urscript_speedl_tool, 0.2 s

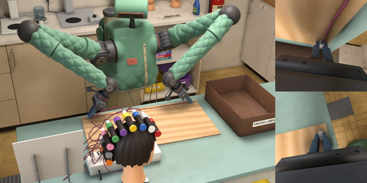R -258 1187 1699, -55 82 -15, -26 0 97, 12. L 309 1187 1854, 62 77 17, -27 0 96, 12. Base. Camera 1210, 0 52 85, 100 0 0

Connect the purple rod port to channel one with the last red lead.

speedl(in_tool([0.023, -0.002, -0.076, 0.00, 0.00, 0.00]), a=5) # right
rq_move(255) # right
speedl(in_tool([-0.011, -0.006, -0.080, 0.00, 0.00, 0.00]), a=5) # left
rq_move(255) # left
set_base([0.000, 0.000, 0.00])
